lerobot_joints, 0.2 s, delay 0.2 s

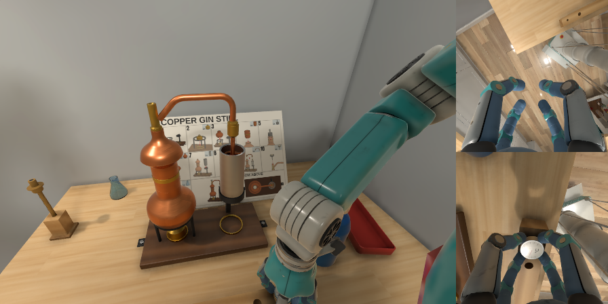R joints 33 54 -90 120 35 -68 -27, 212 -252 62, -1 -1 -100, -38 93 -1, 30, tips 0 -21 124, 21 0 124, 0 22 124, -22 0 124. L joints 80 60 -49 112 -78 108 -29, 403 226 500, 1 0 -100, -17 -99 -1, 32, tips 0 23 123, 22 0 123, 0 -23 123, -23 0 123. Torso joints 613. Base. Head -40 30. Camera 145 -58 472, 66 -56 -50, -64 -77 0
{"right_j1.pos": 33.4, "right_j2.pos": 53.9, "right_j3.pos": -89.9, "right_j4.pos": 119.9, "right_j5.pos": 35.3, "right_j6.pos": -67.8, "right_j7.pos": -26.6, "right_grip.pos": 23, "right_thumb_x.pos": 0.0, "right_thumb_y.pos": -20.8, "right_thumb_z.pos": 124.0, "right_index_x.pos": 20.8, "right_index_y.pos": 0.0, "right_index_z.pos": 124.4, "right_middle_x.pos": 0.0, "right_middle_y.pos": 22.2, "right_middle_z.pos": 123.8, "right_ring_x.pos": -22.3, "right_ring_y.pos": 0.0, "right_ring_z.pos": 123.9, "left_j1.pos": 79.6, "left_j2.pos": 60.0, "left_j3.pos": -49.3, "left_j4.pos": 111.7, "left_j5.pos": -78.4, "left_j6.pos": 107.9, "left_j7.pos": -29.1, "left_grip.pos": 25, "left_thumb_x.pos": 0.0, "left_thumb_y.pos": 22.9, "left_thumb_z.pos": 123.2, "left_index_x.pos": 22.5, "left_index_y.pos": 0.0, "left_index_z.pos": 123.2, "left_middle_x.pos": 0.0, "left_middle_y.pos": -22.5, "left_middle_z.pos": 123.2, "left_ring_x.pos": -22.7, "left_ring_y.pos": 0.0, "left_ring_z.pos": 122.9, "t1.pos": 613.2, "forward.pos": 0.0, "left.pos": 0.0, "turn_left.pos": 0.0, "pan.pos": -40.1, "tilt.pos": 30.1}

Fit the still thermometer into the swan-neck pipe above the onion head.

{"right_j1.pos": 33.5, "right_j2.pos": 54.1, "right_j3.pos": -89.8, "right_j4.pos": 120.3, "right_j5.pos": 35.4, "right_j6.pos": -68.1, "right_j7.pos": -26.5, "right_grip.pos": 10, "right_thumb_x.pos": 0.0, "right_thumb_y.pos": -11.8, "right_thumb_z.pos": 119.7, "right_index_x.pos": 5.4, "right_index_y.pos": 0.0, "right_index_z.pos": 116.8, "right_middle_x.pos": 0.0, "right_middle_y.pos": 7.9, "right_middle_z.pos": 117.3, "right_ring_x.pos": -8.1, "right_ring_y.pos": 0.0, "right_ring_z.pos": 117.4, "left_j1.pos": 79.6, "left_j2.pos": 60.1, "left_j3.pos": -49.3, "left_j4.pos": 111.7, "left_j5.pos": -78.4, "left_j6.pos": 107.9, "left_j7.pos": -29.1, "left_grip.pos": 25, "left_thumb_x.pos": 0.0, "left_thumb_y.pos": 23.0, "left_thumb_z.pos": 123.2, "left_index_x.pos": 22.6, "left_index_y.pos": 0.0, "left_index_z.pos": 123.2, "left_middle_x.pos": 0.0, "left_middle_y.pos": -22.7, "left_middle_z.pos": 123.2, "left_ring_x.pos": -22.8, "left_ring_y.pos": 0.0, "left_ring_z.pos": 122.9, "t1.pos": 613.2, "forward.pos": 0.0, "left.pos": 0.0, "turn_left.pos": 0.0, "pan.pos": -40.0, "tilt.pos": 30.1}
